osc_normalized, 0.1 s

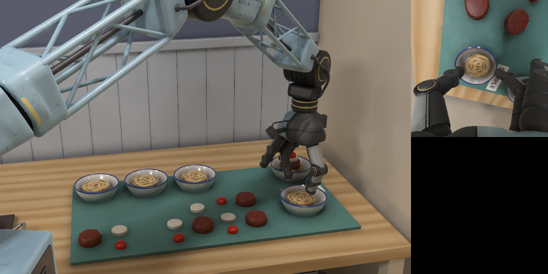R 779 -495 75, 1 0 -100, 85 53 1, 64, tips 0 -45 176, 30 109 169, 0 43 178, -30 114 166. Base. Camera -419 -373 665, 92 8 -38, 8 -100 -1

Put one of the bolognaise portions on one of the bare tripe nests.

[0.021, 0.158, -0.002, 0.001, 0.003, -0.115, -0.02, 0.000, -0.013, 0.000, 0.000, 0.023, -0.016, 0.000, 0.013, 0.000, 0.000, 0.012, -0.012, 0.000, 0.000, 0.000]
